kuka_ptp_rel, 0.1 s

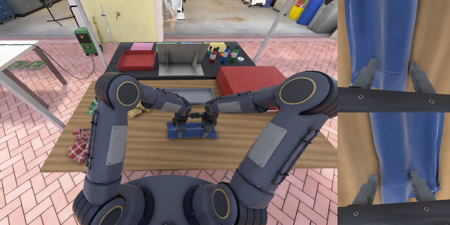R joints 4 33 5 112 -36 41 -61, 424 -210 39, 0 0 -100, 100 0 0, 56. L joints -32 55 5 92 -27 48 -33, 424 -66 40, 0 0 -100, -100 -1 0, 56. Torso joints 466. Base. Head 0 52. Camera 49 -1 693, 62 0 -78, 0 -100 0

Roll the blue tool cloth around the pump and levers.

R: PTP_REL {A1 -0.07, A2 0.33, A3 -0.16, A4 0.04, A5 -0.20, A6 -0.36, A7 0.22}
L: PTP_REL {A1 0.05, A2 0.21, A3 -0.08, A4 0.08, A5 -0.10, A6 -0.31, A7 0.06}
